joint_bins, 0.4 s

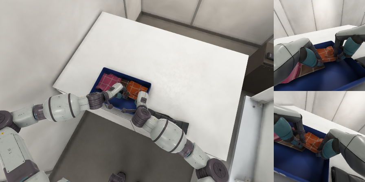R joints 88 20 -76 109 21 -79 83, 692 175 844, 10 26 -96, 99 8 12, 0, tips 21 48 155, 25 68 156, 9 56 78. L joints 82 75 -73 121 33 -34 82, 686 267 853, 20 -42 -89, -98 -7 -18, 0, tips 21 -46 155, 25 -66 155, 9 -56 79. Torso joints 407. Base. Camera 419 6 1847, 30 20 -93, 45 -89 -4

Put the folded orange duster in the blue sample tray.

127 128 130 128 132 127 128 0 128 128 128 128 128 128 128 128 128 127 130 128 130 129 128 129 1 128 128 128 128 128 128 128 128 128 128 128 128 128
